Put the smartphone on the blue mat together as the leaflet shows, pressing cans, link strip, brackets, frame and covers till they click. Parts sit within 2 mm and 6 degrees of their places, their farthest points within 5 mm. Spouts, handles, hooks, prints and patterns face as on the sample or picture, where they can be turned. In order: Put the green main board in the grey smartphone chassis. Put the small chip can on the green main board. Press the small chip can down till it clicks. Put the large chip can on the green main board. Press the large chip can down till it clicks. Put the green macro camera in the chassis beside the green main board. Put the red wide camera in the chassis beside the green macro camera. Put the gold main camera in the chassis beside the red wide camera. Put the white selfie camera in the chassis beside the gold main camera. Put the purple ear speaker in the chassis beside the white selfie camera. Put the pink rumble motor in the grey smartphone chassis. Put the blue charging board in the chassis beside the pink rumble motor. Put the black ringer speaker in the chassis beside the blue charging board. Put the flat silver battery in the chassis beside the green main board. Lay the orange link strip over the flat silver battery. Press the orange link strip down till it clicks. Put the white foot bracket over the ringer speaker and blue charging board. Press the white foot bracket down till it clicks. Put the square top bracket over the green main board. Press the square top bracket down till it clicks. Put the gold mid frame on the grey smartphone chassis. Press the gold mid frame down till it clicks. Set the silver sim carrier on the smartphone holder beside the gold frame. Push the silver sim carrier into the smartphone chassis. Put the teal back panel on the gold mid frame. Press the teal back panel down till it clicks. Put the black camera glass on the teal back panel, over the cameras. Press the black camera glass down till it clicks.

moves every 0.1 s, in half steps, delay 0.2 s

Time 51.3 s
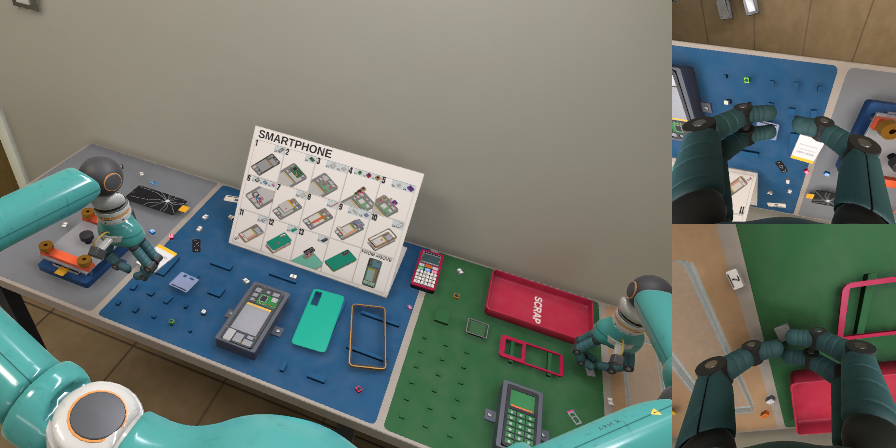C540 R659713401500600500409500541000t500493629i512507631m488504631e632639334 L417688427511599497405512528014t500516630i512485631m488485631e373633364

R500500500t500502498i500498498m500497498
R500492500t500501499i500500499m500500499
R500482500t500494500i500506500m500508500
R501478498t500488502i500512501m500514501
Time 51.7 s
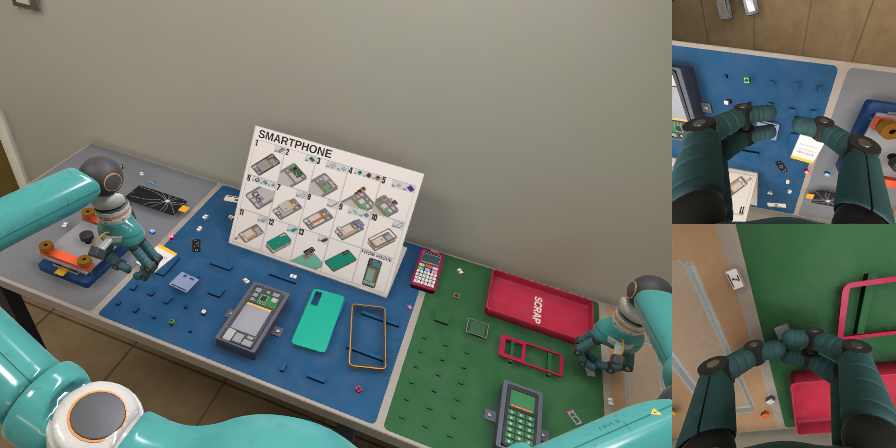C540 R659713401500600500409500541000t500493628i512506629m488503630e632639334 L417688427511599497405512528014t500516630i512485631m488485631e373633364

R501478498t500489501i500511501m500513501
R500486500
hold
hold
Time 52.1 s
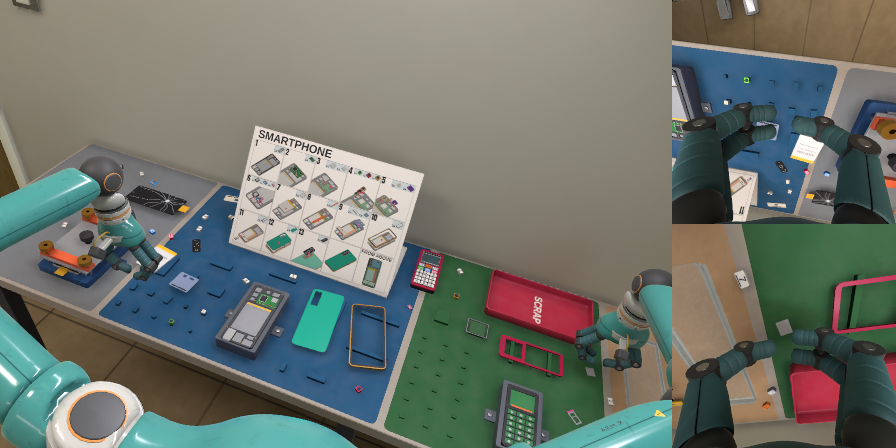C540 R659708401500600500409500541018t500482630i512517630m488517631e632638333 L417688427511599497405512528014t500516630i512485631m488485631e373633364

Rt500499500
hold
R501504498500510500500
R501510498500522500500
R502520497500542500500
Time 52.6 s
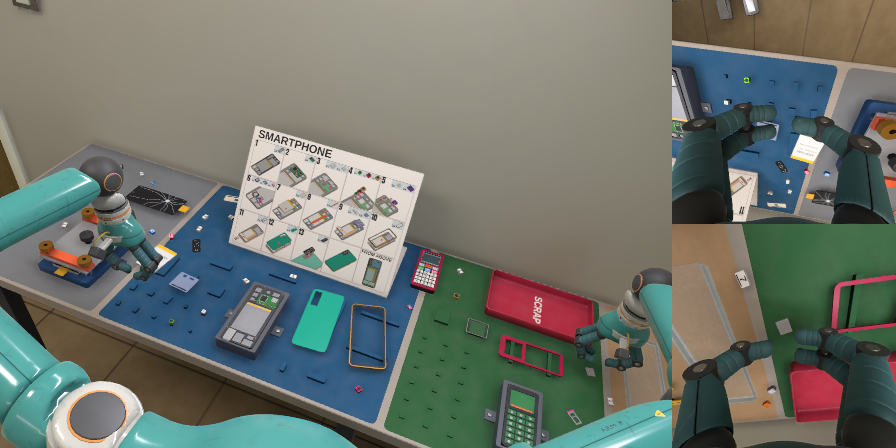C540 R659709401500600500411500546020t500481629i512518630m488518631e632638333 L417688427511599497405512528014t500516630i512485631m488485631e373633364

R500530496499562502500
R500534496499556502500
R499532497500534500500
R500524500500516500500
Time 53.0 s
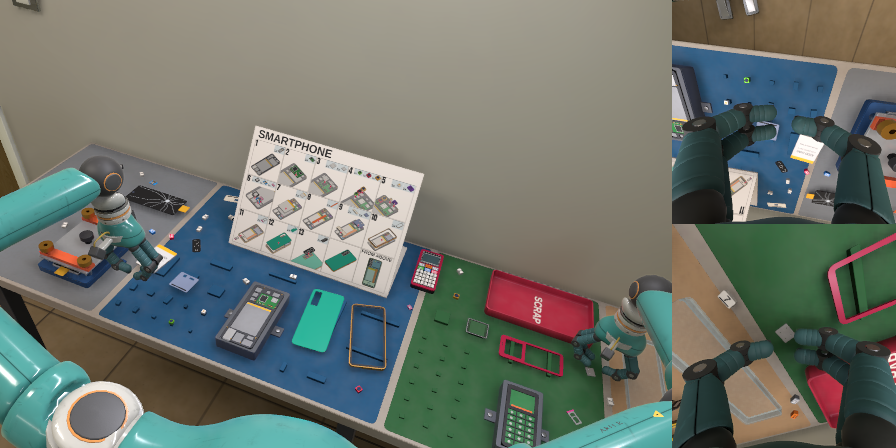C540 R659714400500600500432500573020t500481629i512518630m488518631e633640333 L417688427511599497405512528014t500516630i512485631m488485631e373633364

R500518500
R500510500
hold
hold
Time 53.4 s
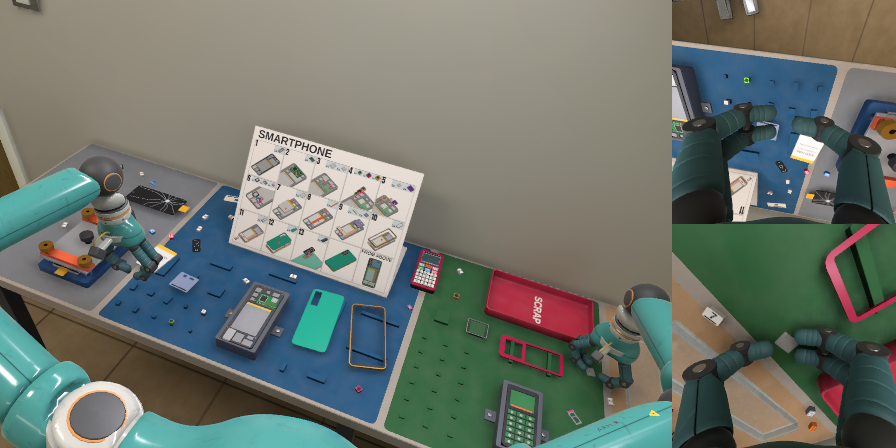C540 R659718400500600500438500578020t500481629i512518630m488518630e633641333 L417688427512599497405512528014t500516630i512485631m488485631e373633364

R500504500t500505500i500495500m500495500
R500502500
hold
Rt500503500i500495500m500495500
Rt500499500i500499500m500499500
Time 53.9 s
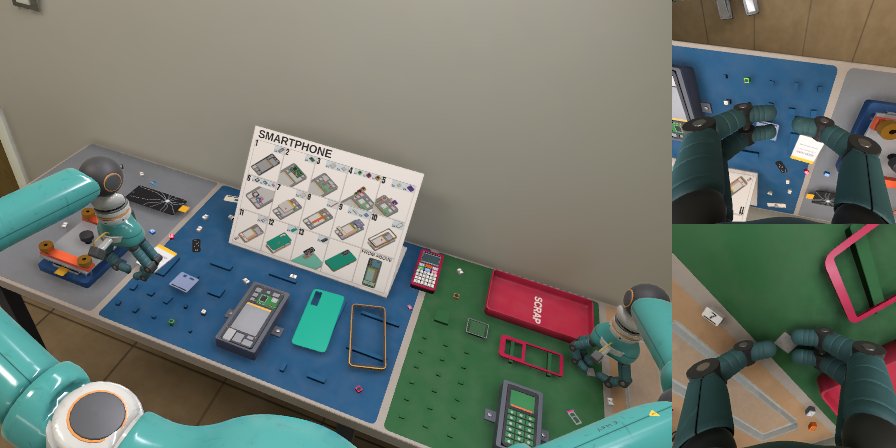C540 R659718400500600500438500578013t500484629i512514630m488514631e633641333 L417688427511599497405512528014t500516630i512485631m488485631e373633364

R501502498t500502499i500498499m500498499
Rt500502498m500498498
Rt500503499i500497499m500497499
R501498498
R501494498t500503499m500497499
R500486500
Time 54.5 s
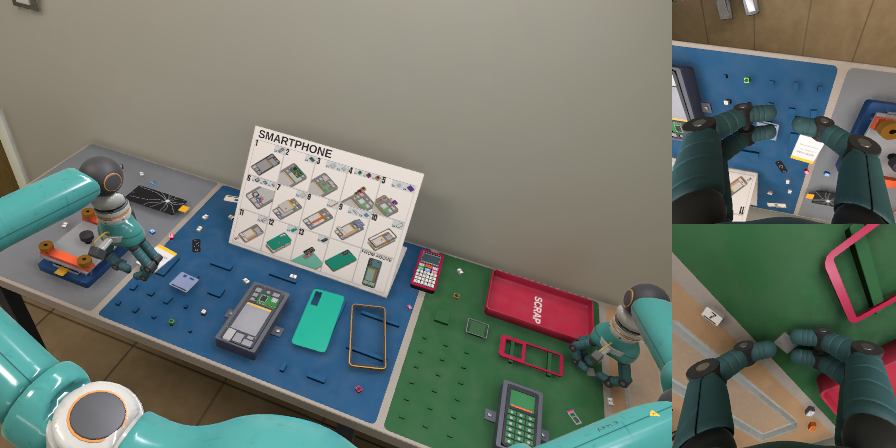C540 R660718400500600499437500578013t500484629i512514631m488514631e633641333 L417688427511599497405512528014t500516630i512485631m488485631e373633364

R499482502
R499482502
R500482500
hold
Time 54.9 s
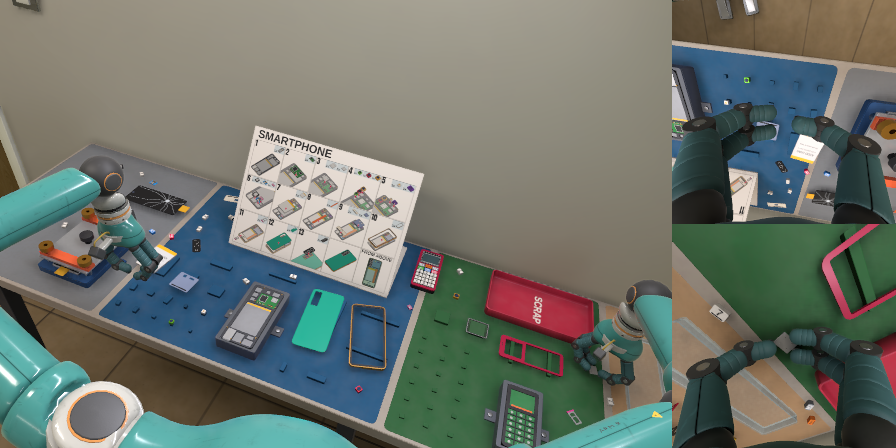C540 R659714400500600500437500578013t500484630i512514631m488514631e633640333 L417688427511599497405512528014t500516630i512485631m488485631e373633364

hold
R500500500
hold
R500498500
R500484500
R500464500
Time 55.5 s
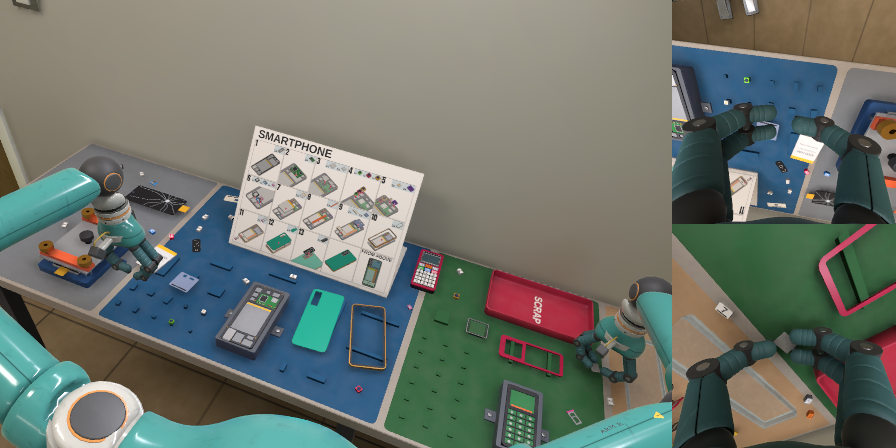C540 R659713400500600500437500578013t500484630i512514631m488514631e633640332 L417688427511599497405512528014t500516630i512485631m488485631e373633364

R493436500
R480418502e495470488
R449428508500502500500
R420454514500504500500
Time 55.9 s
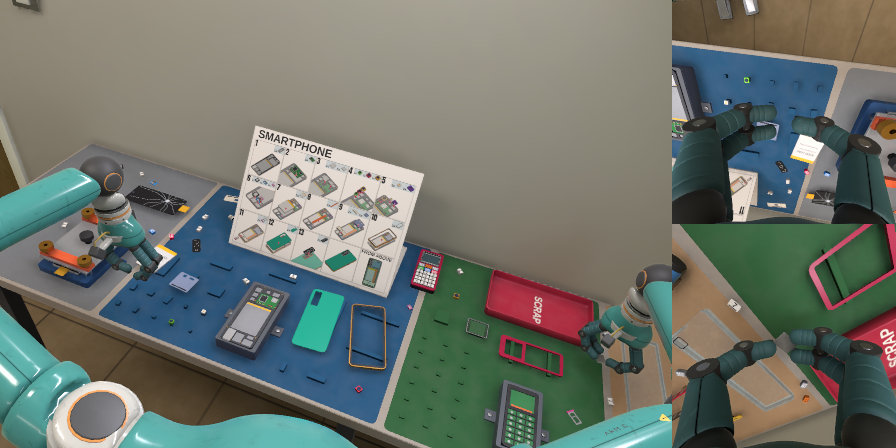C540 R657700400500600500437500578013t500484630i512514631m488514631e633635331 L417688427511599497405512528014t500516630i512485631m488485631e373633364

R404480519
R397494519499502502500
R395500518499504502500
R397500519
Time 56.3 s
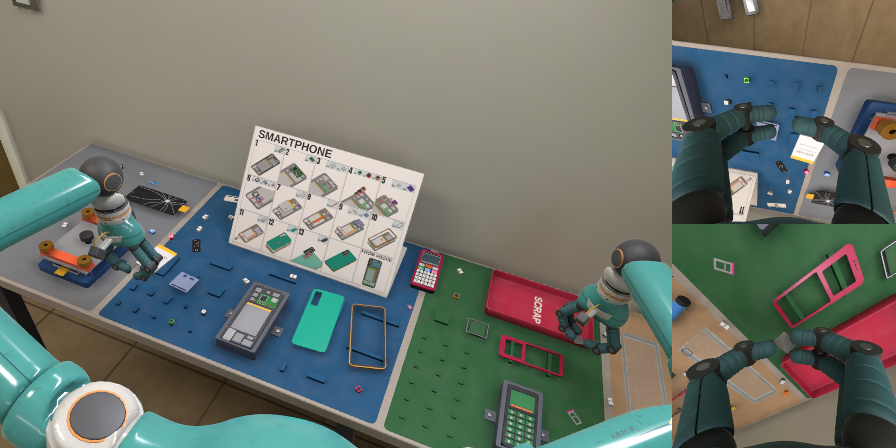C540 R638694404500600500439500579013t500484630i512514631m488514631e632633330 L417688427511599497405512528014t500516630i512485631m488485631e373633364

R395500518499504502500
R395500518e488490530
R397500519499504502500
R397500519
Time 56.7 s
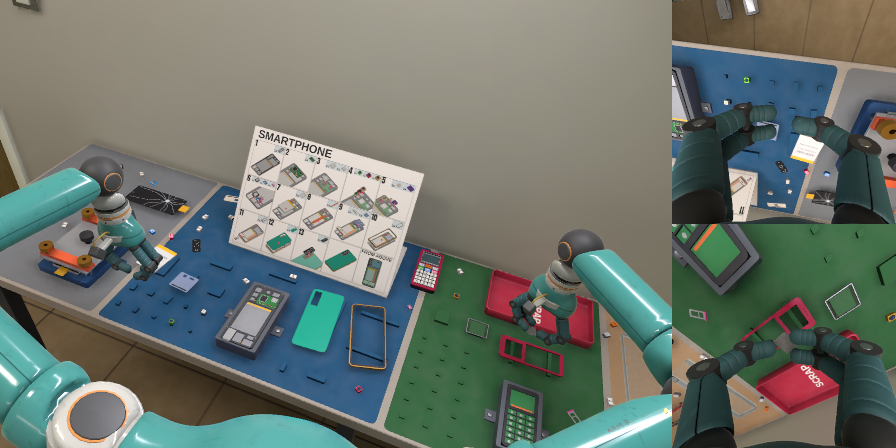C540 R615694408500600500441500581013t500484630i512514631m488514631e630632336 L417688427511599497405512528014t500516630i512485631m488485631e373633364

R395502518500502500500
R395500518500504500500
R395498518501504503500e470494552
R398500517501504503500e463492557
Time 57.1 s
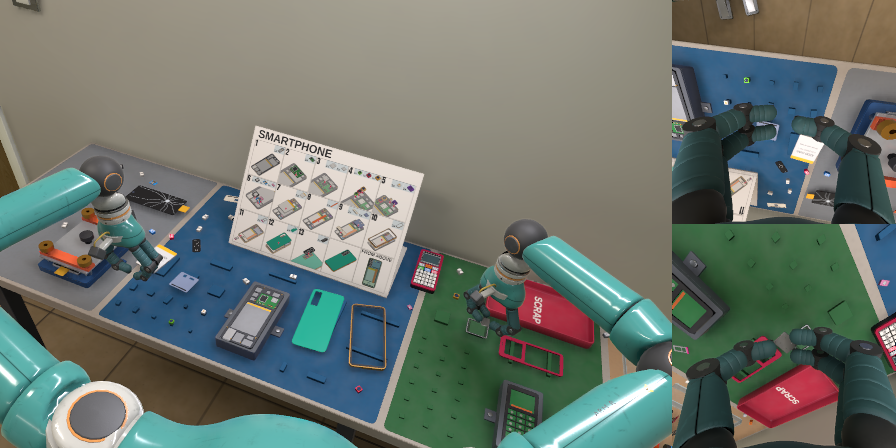C540 R589694413500600500444501583013t500484630i512514631m488514631e625632347 L417688427511599497405512528014t500516630i512485631m488485631e373633364

R398500517e460496558
R397500519499502502500e453498561
R395500518499504502500e445496563
R397500519e444496558
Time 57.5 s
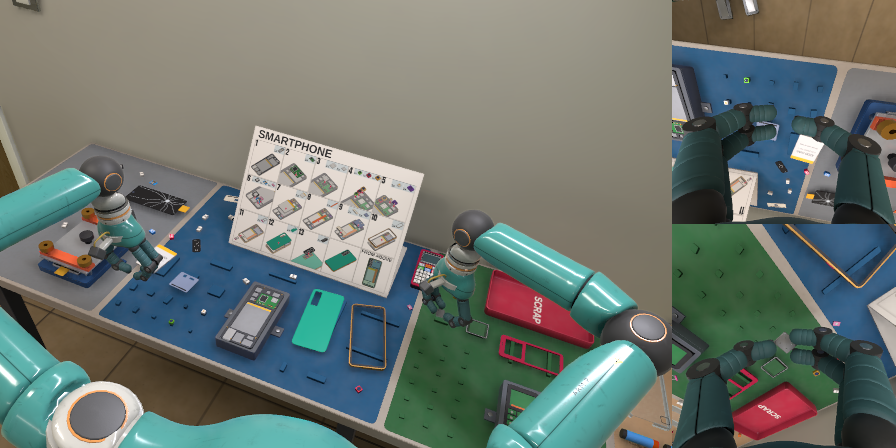C540 R568694416500600499445500584013t500484630i512514631m488514631e616630359 L417688427511599497405512528014t500516630i512485631m488485631e373633364

R397500519500502500500e437498558
R398500517500504500500e431496555
R396498516
R395500518501504503500
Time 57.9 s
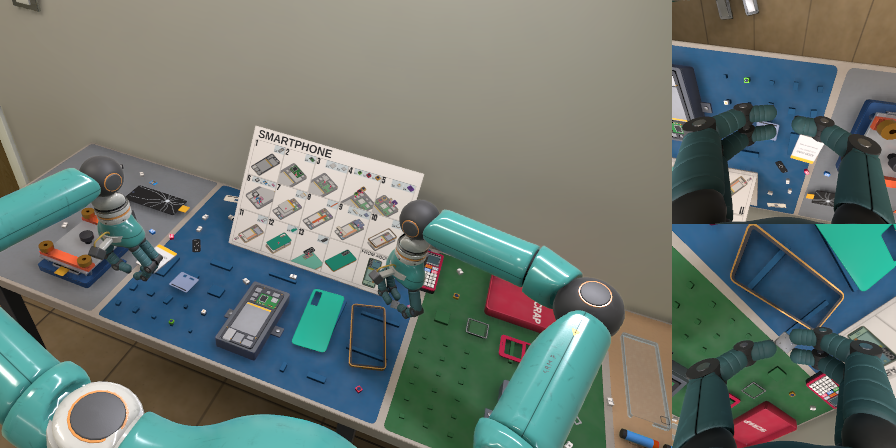C540 R546694420500600499448501585013t500484630i512514631m488514631e601629372 L417688427511599497405512528014t500516630i512485631m488485631e373633364

R397502519499504502500
R397500519e414498538
R395500518500502500500
R396500516502504501500
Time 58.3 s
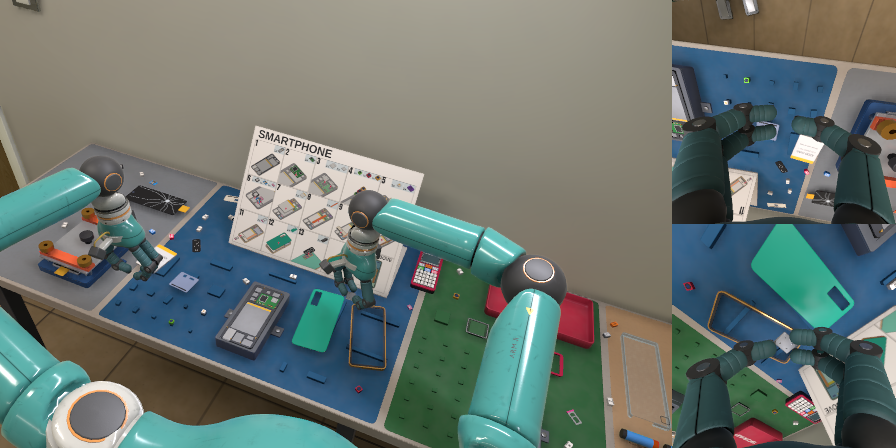C540 R523694424500600499450501586013t500484630i512514631m488514631e583630382 L417689427511599497405512528014t500516630i512485631m488485631e373633364

R398500517501504503500
R398500520499504502500
R397504519500504500500e393510510
R400512517e393514501
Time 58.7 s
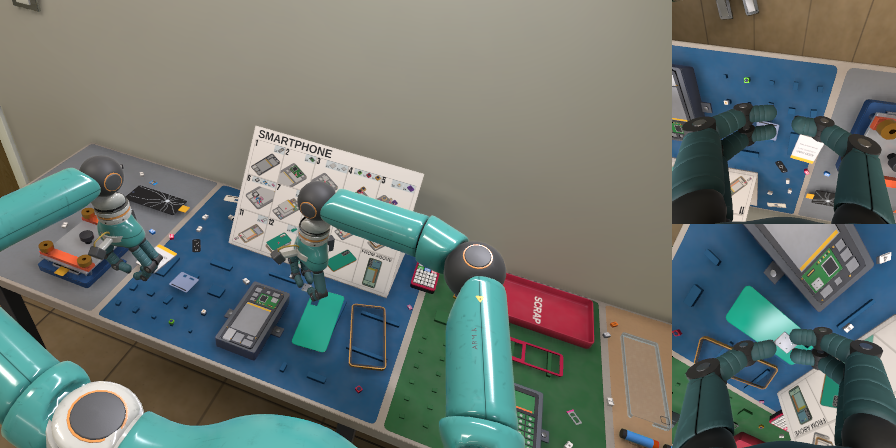C540 R497694429499600498453501588013t500484630i512514631m488514631e561632387 L417688427511599497405512528014t500516630i512485631m488485631e373633364

R419538513502502501500e413526499
R446562510
R473560507
R492542502
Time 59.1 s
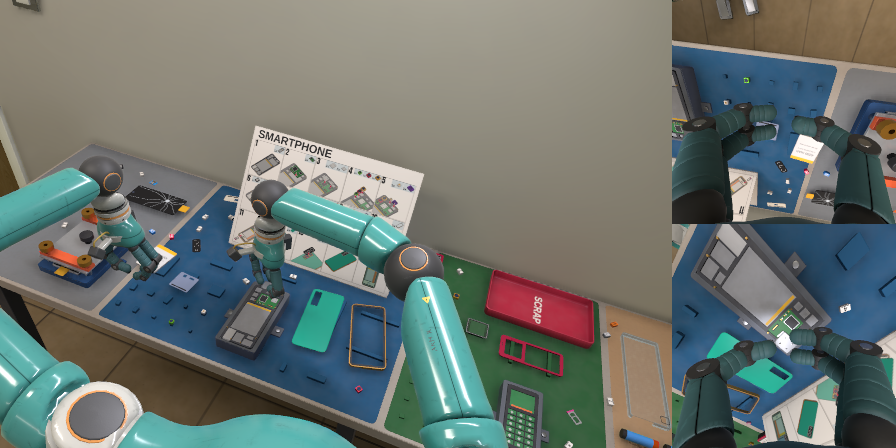C540 R482702431499600499454501589013t500484630i512514631m488514631e541638387 L417688427511599497405512528014t500516630i512485631m488485631e373633364

R500522500
hold
hold
hold
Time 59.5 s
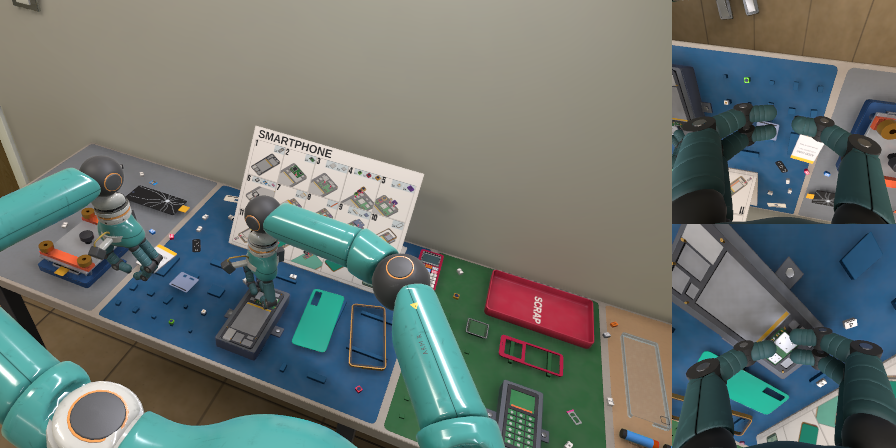C540 R481708432499600499454500589013t500484630i512514631m488514631e540642387 L417688427511599497405512528014t500516630i512485631m488485631e373633364

R503502502
R507506504499500497500
R507508504500500496500
R505506503502500497500
R503504502
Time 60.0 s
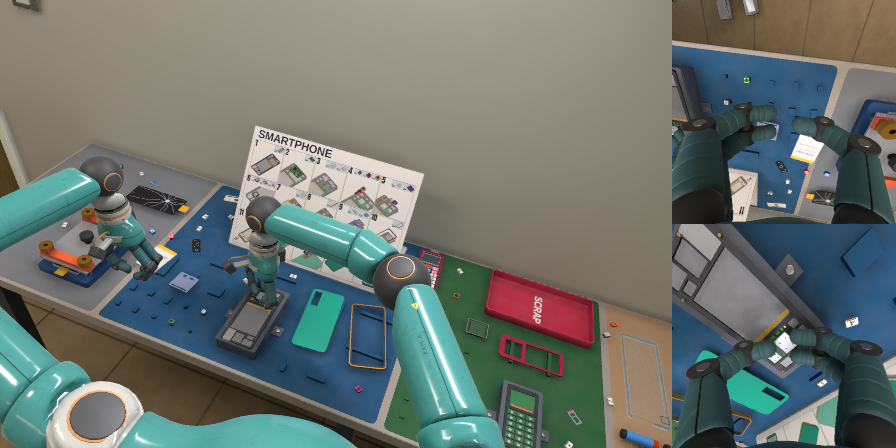C540 R482709432500600499454501589013t500484630i512514631m488514631e540642387 L417688427511599497405512528014t500516630i512485631m488485631e373633364

hold
hold
hold
hold
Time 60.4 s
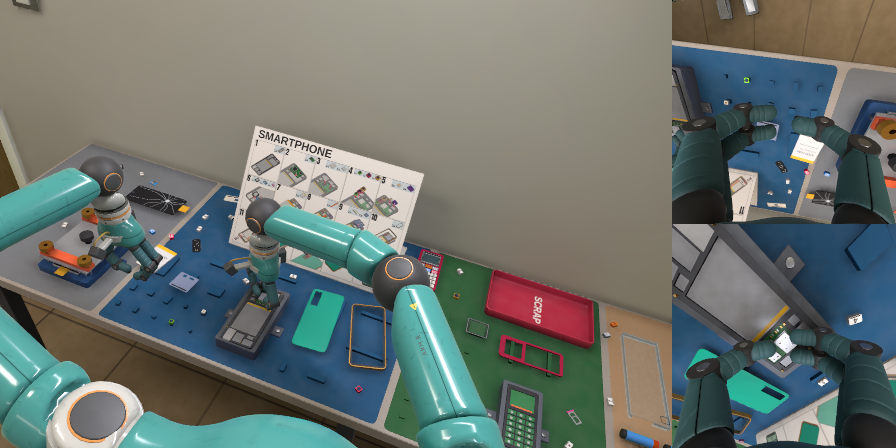C540 R482709432501600500454501589013t500484630i512514631m488514631e540642387 L417688427511599497405512528014t500516630i512485631m488485631e373633364

R500502500
hold
R500502500
R500502500
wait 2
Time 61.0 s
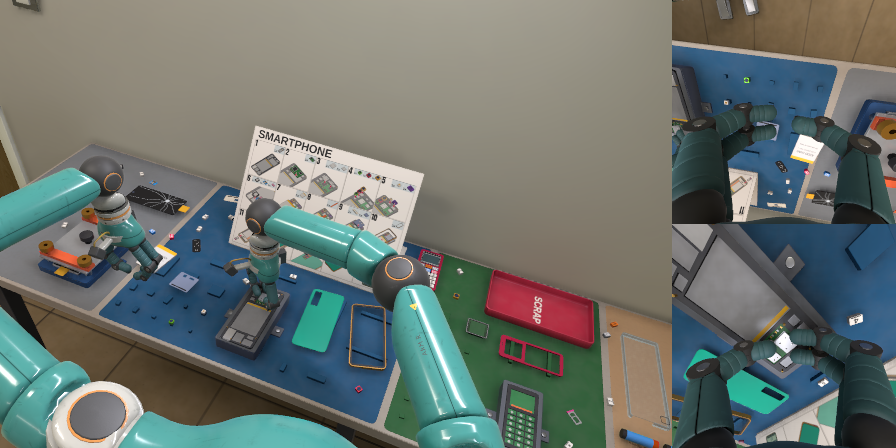C540 R482710433501600500454501589013t500484630i512514631m488514631e540643387 L417688427511599497405512528014t500516630i512485631m488485631e373633364

hold
Rt500502499i500499499m500499500
Rt500499500i500499500m500499500
Rt500498500i500502500m500502500
Rt500497500i500503500m500503500
Rt500496500i500506500m500506500
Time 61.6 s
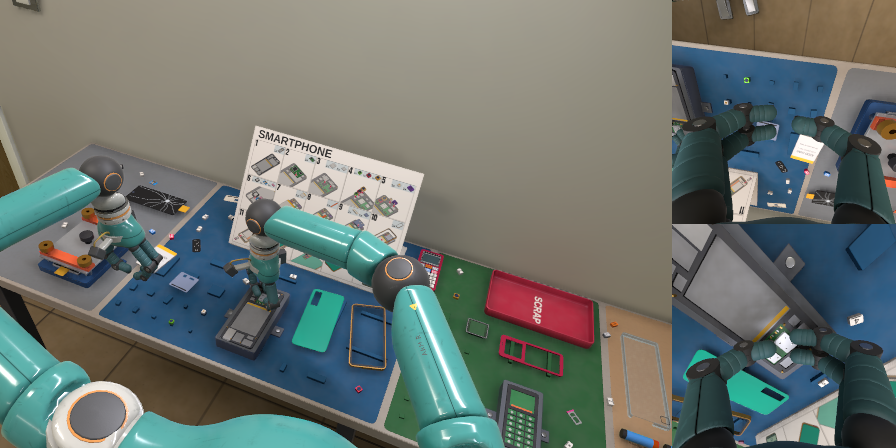C540 R482710433501600500454501589014t500483630i512514631m488514631e540643387 L417688427511599497405512528014t500516630i512485631m488485631e373633364

hold
Rt500499500
hold
R500498500
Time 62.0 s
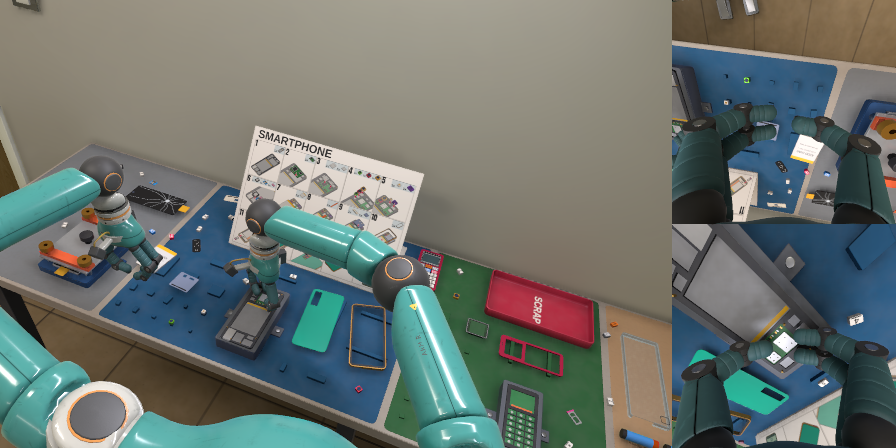C540 R482710433501600500454501589022t500479629i512519631m488519631e540643387 L417688427511599497405512528014t500516630i512485631m488485631e373633364

R500494500
R500490500
R500486500
R500486500
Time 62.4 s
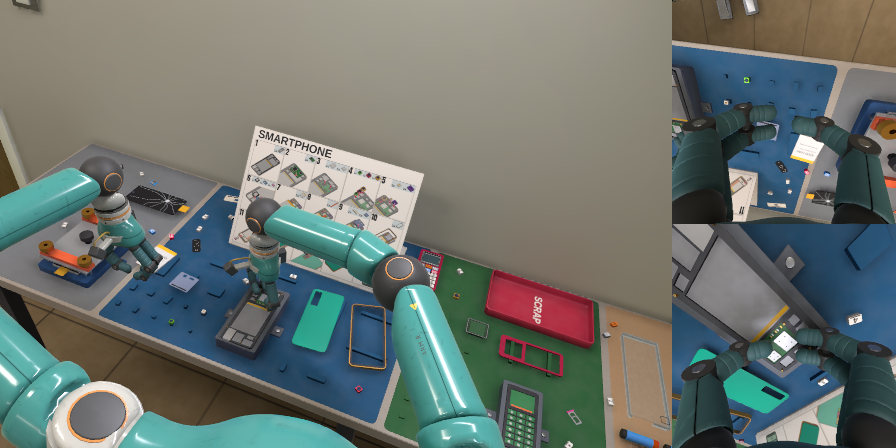C540 R482708433501600500454501589023t500480630i512519631m488519631e540642387 L417688427511599497405512528014t500516630i512485631m488485631e373633364

hold
hold
hold
R495500509505500503500
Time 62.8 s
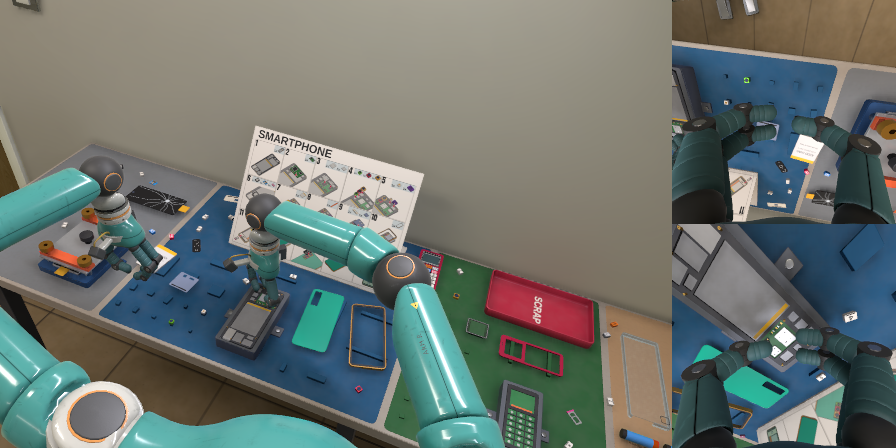C540 R482707433501600500454501589023t500480630i512519631m488519631e540641387 L417688427511599497405512528014t500516630i512485631m488485631e373633364

R489502519512500507500
R487508523515500511500
R489514519513500510500
R494518510509500505500
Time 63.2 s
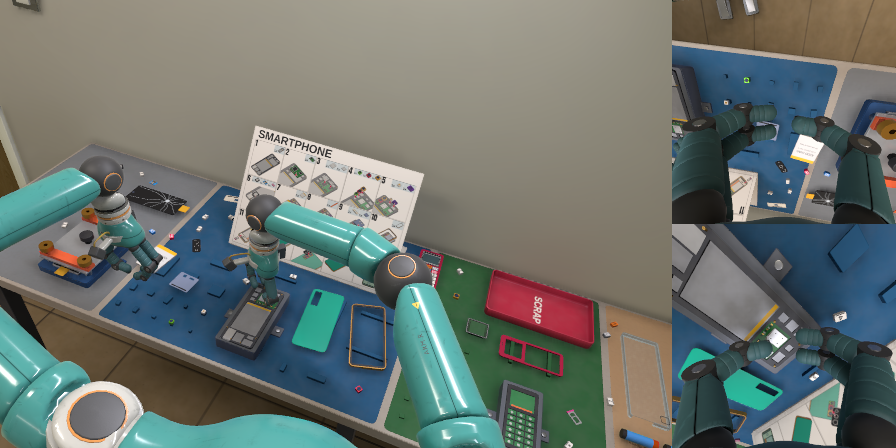C540 R480708436497600507454492588023t500480630i512519631m488519631e542641388 L417688427511599497405512528014t500516630i512485631m488485631e373633364

R497518505
R499520502
R499526502
R499532502t500499503
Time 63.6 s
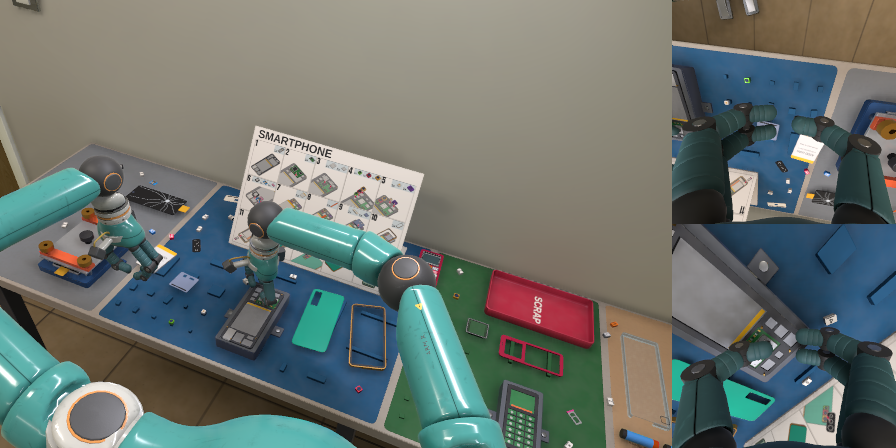C540 R479710437494599511454488588022t500481627i512519631m488519631e542643388 L417688426511599497405512528014t500516630i512485631m488485631e373633364

R498534503
Rt500498506
Rt500497507
Rt500497506i500499500m500499500
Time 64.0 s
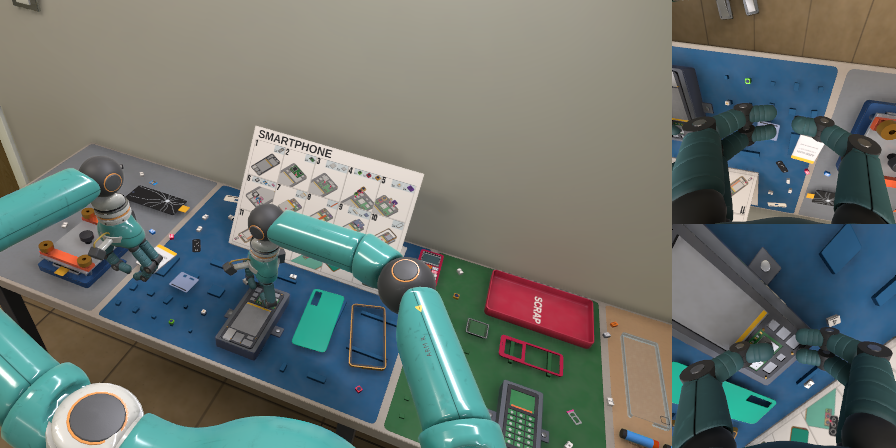C540 R480711437495599510454488588021t500481625i512519631m488519631e542644388 L417688426511599497405512528014t500516630i512485631m488485631e373633364

Rt500499504i500497499m500497499
hold
R498520503t500498505i500501500m500501500
R497506505t500498507e501492498
R497488505t500497507
R498470503t500498505
R500464500t500499503
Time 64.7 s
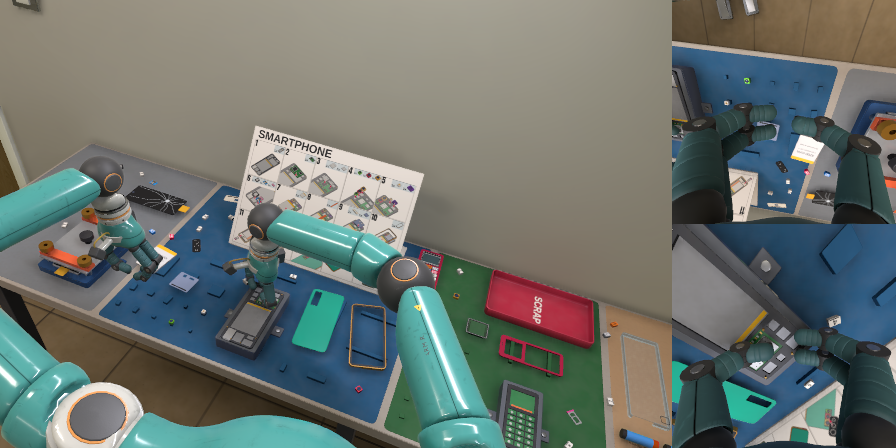C540 R479710437495599510454488588021t500481627i512519630m488519630e542642388 L417688427511599497405512528014t500516630i512485631m488485631e373633364

R501466498t500500499
R500482500
R500494500
hold
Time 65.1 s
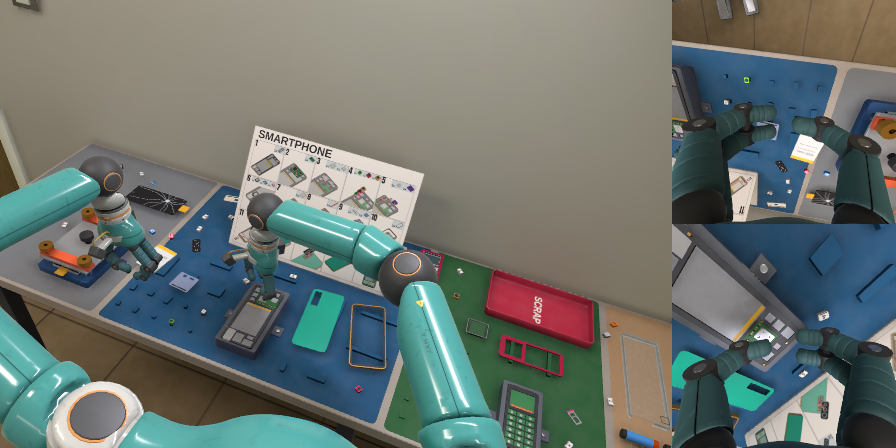C540 R479703437494599511454488588023t500479631i512519630m488519630e542639387 L417688427511599497405512528014t500516630i512485631m488485631e373633364

hold
R500486500 L506504497500512500500
R505470499 L516508493502528501500
R531460490500504500500 L526516487503550502500
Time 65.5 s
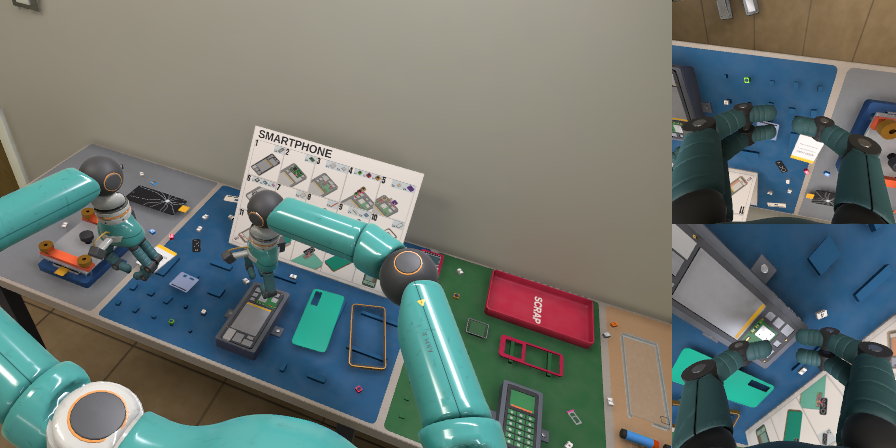C540 R479702437494599511454488588023t500479630i512519630m488519630e542638387 L417689426511599496406512532014t500516630i512485631m488485631e373633364

R559458478500508500500 L538522482505570503500
R581470471500510500500e590462496 L544524479506580506500
R592488465500510500500e603470490 L547526479506586506500
R594496464498510499500e601480484 L544526479505586503500
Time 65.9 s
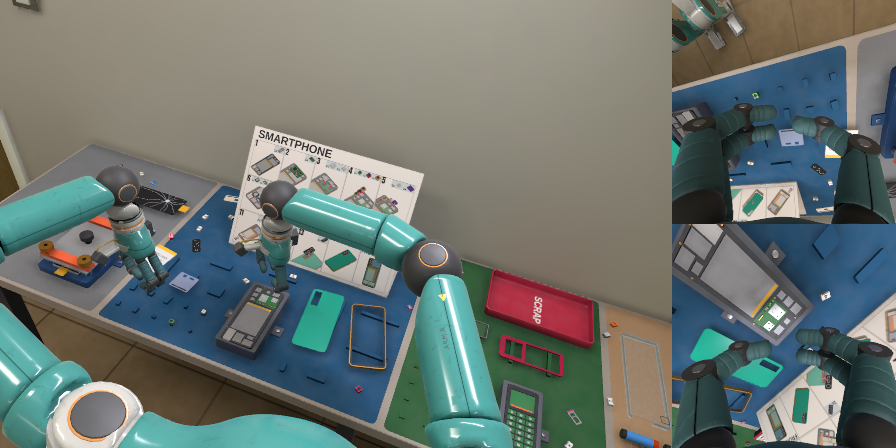C540 R491694433495599512459487590023t500479630i512519630m488519630e556631387 L425693423506600496431507572014t500516630i512485631m488485631e374634367

R594498464498512499500e598484478 L540526479505584503500
R594498464498512499500e592484472 L536524481505578503500
R594500464498510499500e592486465 L531526486502564504500
R593498466498510499500 L520526489502536501500
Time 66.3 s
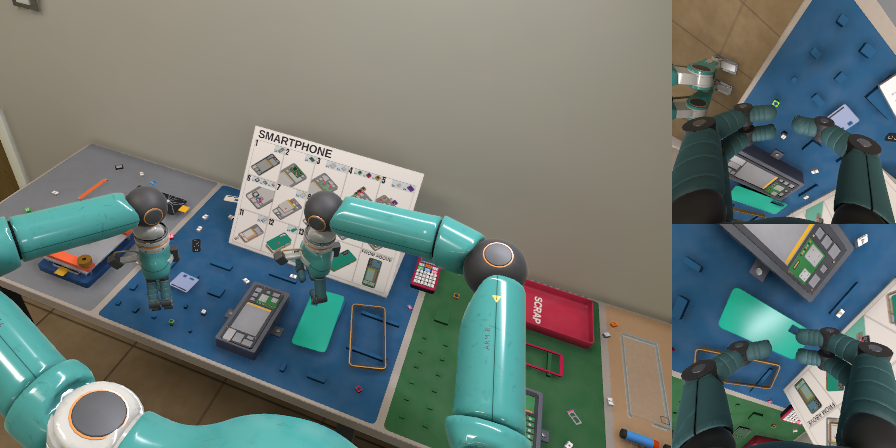C540 R514693424496599512468487594023t500479630i512519630m488519630e578627382 L434699418501600499493501600014t500516630i512485631m488485631e376636370

R593496466500512500500 L511526493502512501500
R594498464500512500500 L504516498
R594496464498512499500
R593496466498510499500e571492441 L500500500
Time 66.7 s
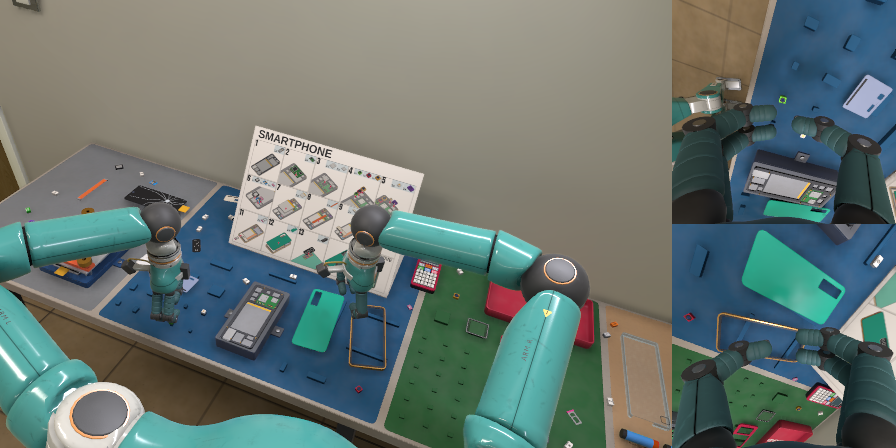C540 R533693418497599513475487596023t500479630i512519630m488519630e598625373 L437704417499600500504500600014t500516630i512485631m488485631e377638372

R593498466498510499500
R593496466500510500500
R593498466500512500500
R595498467498512499500
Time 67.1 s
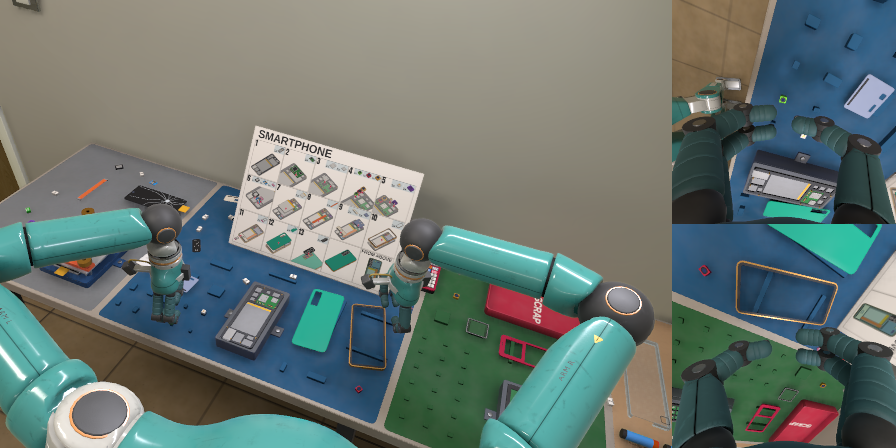C540 R553692410497599512483487598023t500479630i512519630m488519630e614625359 L437704417500600500504500600014t500516630i512485631m488485631e377638372

R593498466498510499500
R593496466498510499500
R594496464501512498500
R592496465501512498500
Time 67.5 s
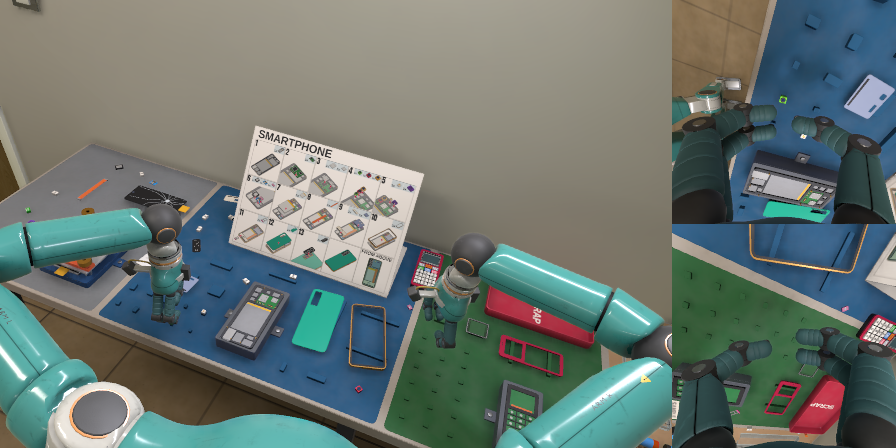C540 R574691402498599512491488599023t500479630i512519630m488519630e626627341 L437704417500600500503500600014t500516630i512485631m488485631e377638372

R585498468498510499500
R564498477498508499500
R540500486
R520500493500502500500
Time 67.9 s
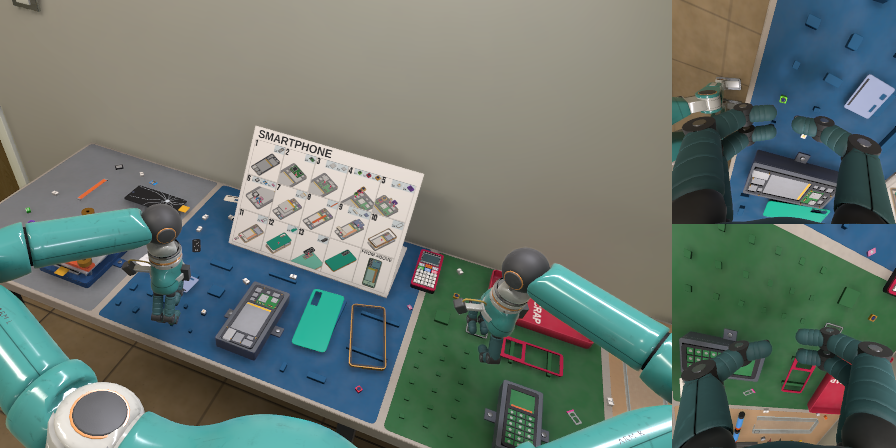C540 R592690395500599512499488599023t500479630i512519630m488519630e632629326 L437704417500600500503500600014t500516630i512485631m488485631e377638372

hold
hold
hold
hold
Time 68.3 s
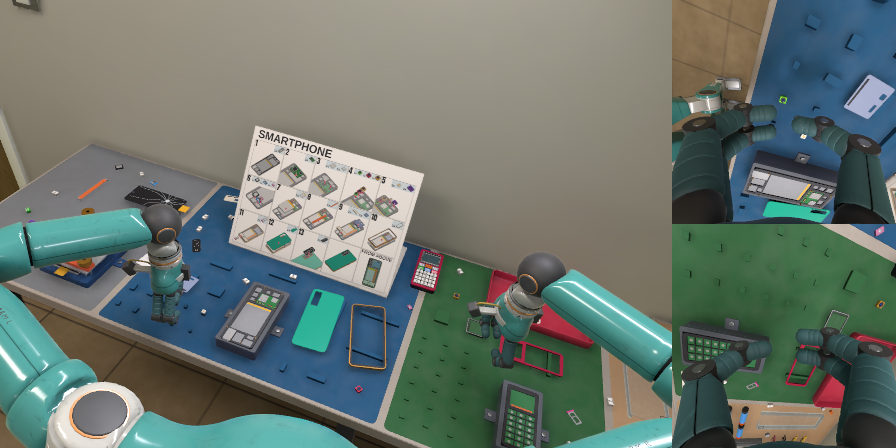C540 R595690394500599512500488599023t500479630i512519630m488519630e633629323 L437704417499600500503500600014t500516630i512485631m488485631e377638372

L498512499
L498526496498502499500
L498536496
L499538497500502500500
L499530497
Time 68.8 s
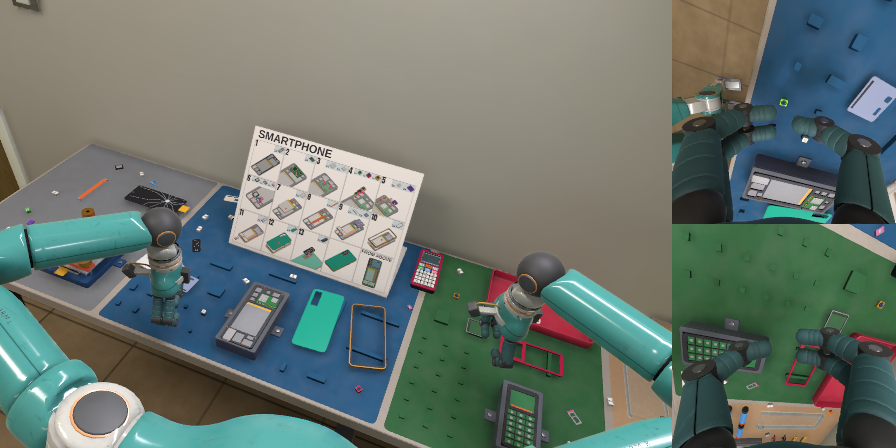C540 R595690394500599512500488599023t500479630i512519630m488519630e633629323 L436708417500600500504500600014t500516630i512485631m488485631e377639372

L498518499
L500508500
hold
hold
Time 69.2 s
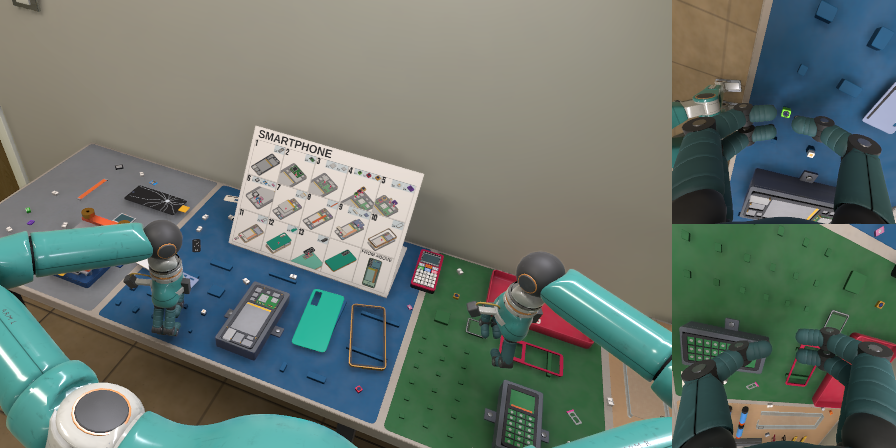C540 R595690394500599512500488599023t500479630i512519630m488519630e633629323 L436713416500600500505500600014t500516630i512485631m488485631e377641373

hold
L499500502t500495500i500505500m500506500
L497500501
Li500505500
Lt500496500i500505500m500506500
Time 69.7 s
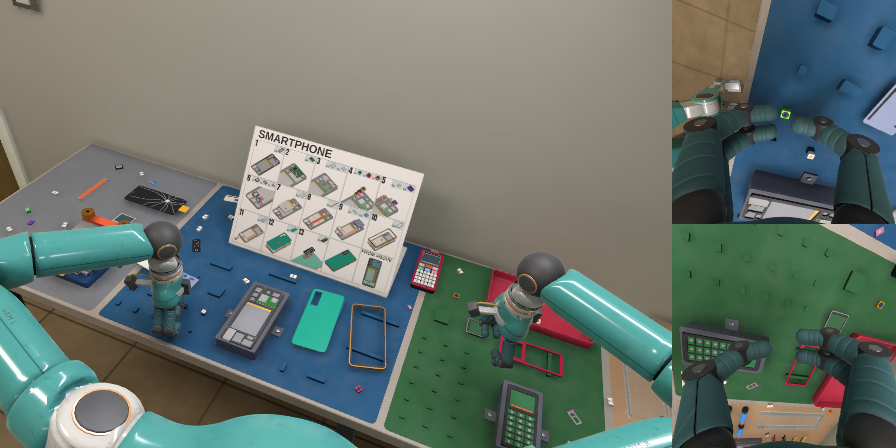C540 R595690394500599512500488599023t500479630i512519630m488519630e633629323 L436713416500600500505500600008t500513630i512488631m488489631e377641373

Li500505500m500506500
Lt500496500i500505500
Lt500500499i500502499m500500499
Lt500498497i500503497m500500498
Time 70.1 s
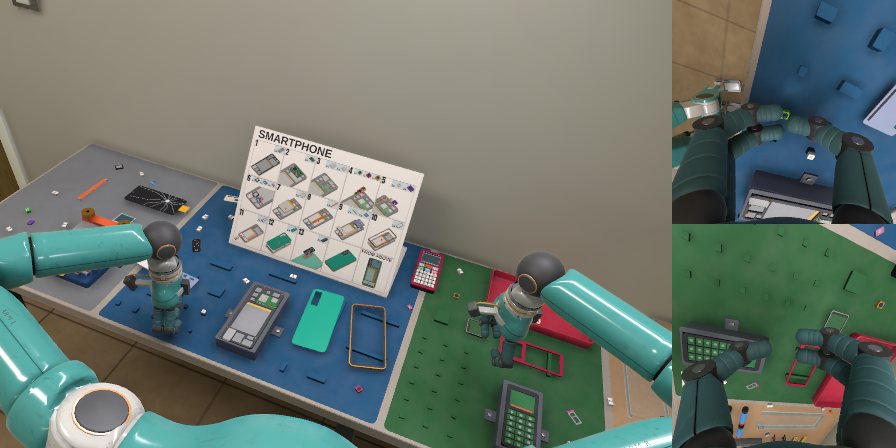C540 R595690394500599512500488599023t500479630i512519630m488519630e633629323 L436713416500600500505500600001t500511630i512491632m488495631e377641373

hold
L500500500t500496498i500505498m500503499
L500496500i500505498
L500492500m500502500
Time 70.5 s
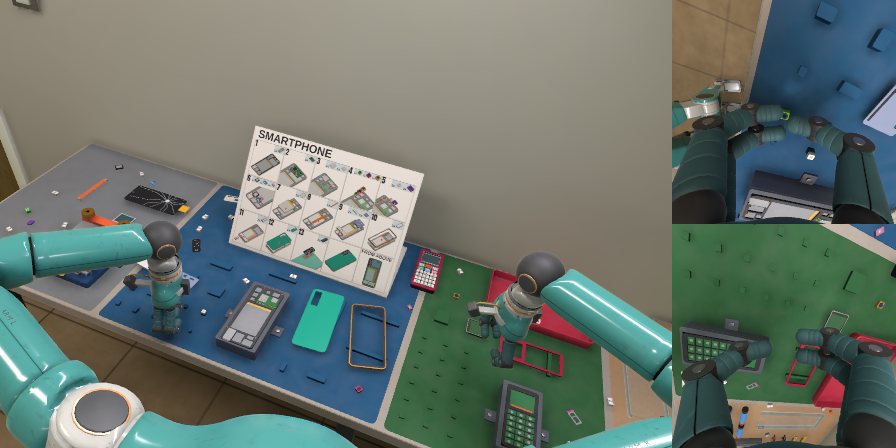C540 R595690394500599512500488599023t500479630i512519630m488519630e633629323 L436713416500600500505500600000t500511629i512491632m488496629e377641373

L500486500
L500482500
L500482500
L500484500
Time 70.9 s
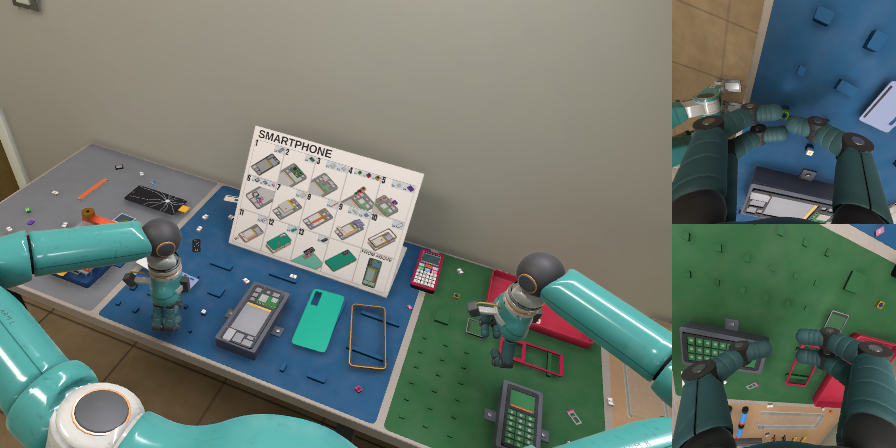C540 R595690394500599512500488599023t500479630i512519630m488519630e633629323 L436710416500600500505500600000t500510630i512491632m488497629e376640372

L499490502
hold
L500500500
hold
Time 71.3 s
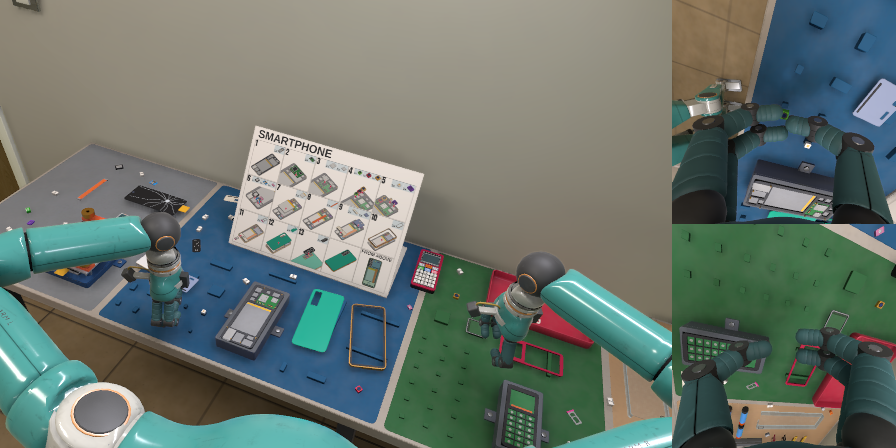C540 R595690394500599512500488599023t500479630i512519630m488519630e633629323 L436708416500600500505500600000t500510630i512491632m488497629e376639372

L500498500i500506496
L502484501
L508470502e503482499
L536464514e521488524
R500500500 L567468524500498500500e543500550
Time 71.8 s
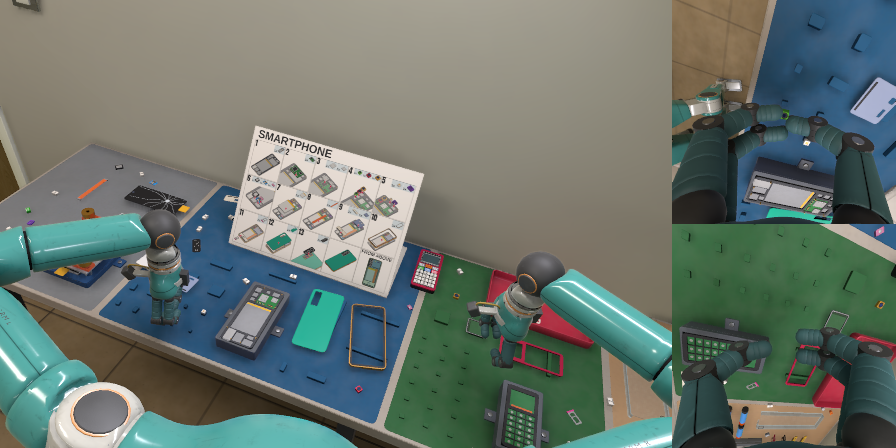C540 R594691394500599512500488599023t500479630i512519630m488519630e633629323 L437704417500600500505500600000t500510630i512491632m488497629e377637372

L588482532e558504563
Re497494501 L596494534e570510568
L597498535501500498500e576510564
L597502535
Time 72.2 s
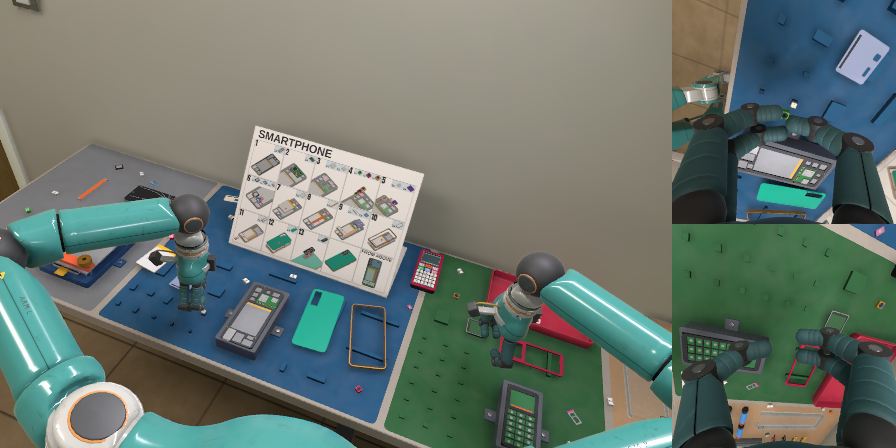C540 R595691394500599512500488599023t500479630i512519630m488519630e632629323 L454700423500600499504501600000t500510630i512491632m488497629e389638385

L594512533501498498500
L583518529
L552526518
L521530507
